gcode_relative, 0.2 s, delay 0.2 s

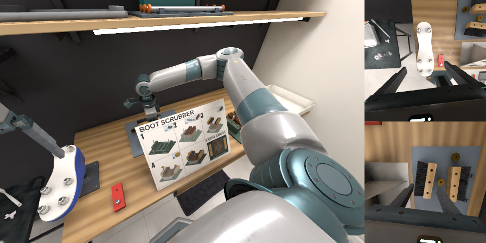R 581 -176 97, 0 0 -100, 97 -26 0, 78. L 470 202 289, 0 0 -100, 0 -100 0, 128. Base. Camera 124 -45 589, 59 -41 -69, -57 -83 0

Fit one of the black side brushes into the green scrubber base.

T1 G91 G1 X0.0 Y-0.1 Z-0.5
T2 G91 G1 X-0.2 Y-0.3 Z0.2
